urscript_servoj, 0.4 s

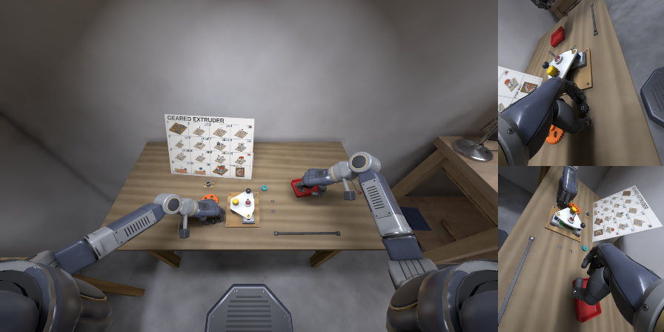R joints 60 40 -63 81 70 -85 -66, 477 -237 124, 0 0 -100, 33 94 0, 11, tips 18 28 106, 17 66 107, 6 43 74, -10 40 66, -22 39 59. L joints 68 51 -114 87 80 -41 -51, 407 151 15, 0 0 -100, -37 93 0, 37, tips 15 -20 125, 24 -73 126, 6 -72 126, -10 -41 63, -22 -39 57. Torso joints 717. Base. Head 0 50. Camera 110 -1 734, 64 0 -77, 0 -100 0
servoj([1.0395, 0.7028, -1.0954, 1.4205, 1.2165, -1.4775, -1.1456]) # right
rq_move(225) # right
set_thumb([0.018, 0.028, 0.106]) # right
set_index([0.017, 0.066, 0.107]) # right
set_middle([0.006, 0.043, 0.074]) # right
set_ring([-0.010, 0.040, 0.066]) # right
set_little([-0.022, 0.039, 0.059]) # right
servoj([1.1887, 0.8940, -1.9902, 1.5154, 1.3928, -0.7199, -0.8976]) # left
rq_move(156) # left
set_thumb([0.015, -0.020, 0.125]) # left
set_index([0.024, -0.073, 0.126]) # left
set_middle([0.006, -0.072, 0.126]) # left
set_ring([-0.010, -0.041, 0.063]) # left
set_little([-0.022, -0.039, 0.057]) # left
set_torso([0.717])
set_base([0.000, 0.000, 0.0000])
set_head([-0.0003, 0.8727])

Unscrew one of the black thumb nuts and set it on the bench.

servoj([0.9683, 0.6094, -1.1930, 1.5487, 1.1209, -1.4122, -1.0115]) # right
set_thumb([0.018, 0.028, 0.107]) # right
set_index([0.018, 0.066, 0.107]) # right
set_little([-0.021, 0.039, 0.059]) # right
servoj([1.1922, 0.9198, -1.9795, 1.5553, 1.3878, -0.7382, -0.8616]) # left
rq_move(157) # left
set_thumb([0.015, -0.021, 0.124]) # left
set_middle([0.006, -0.073, 0.126]) # left
set_ring([-0.010, -0.041, 0.065]) # left
set_little([-0.021, -0.039, 0.059]) # left
